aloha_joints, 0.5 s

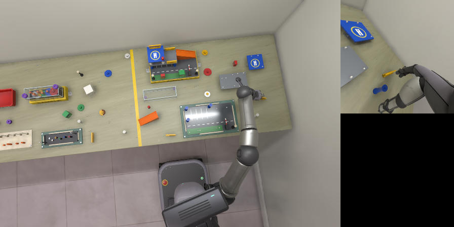R joints 142 19 -1 68 126 71 -87, 552 -402 95, 0 0 -100, 1 -100 0, 77, tips 12 -5 104, 20 84 105, 5 86 105, -8 34 55. Torso joints 550. Base. Camera 309 70 1319, 16 -1 -99, -12 -99 0
[2.479, 0.340, -0.024, 1.186, 2.200, 1.231, -1.517, 0.96, 0.012, -0.005, 0.104, 0.020, 0.084, 0.105, 0.005, 0.086, 0.105, -0.008, 0.034, 0.055, 0.550, 0.000, 0.000, 0.000]

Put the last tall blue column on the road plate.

[2.467, 0.344, -0.025, 1.200, 2.191, 1.211, -1.498, 0.46, 0.012, 0.015, 0.104, 0.020, 0.065, 0.106, 0.005, 0.063, 0.105, -0.008, 0.034, 0.055, 0.550, 0.000, 0.000, 0.000]
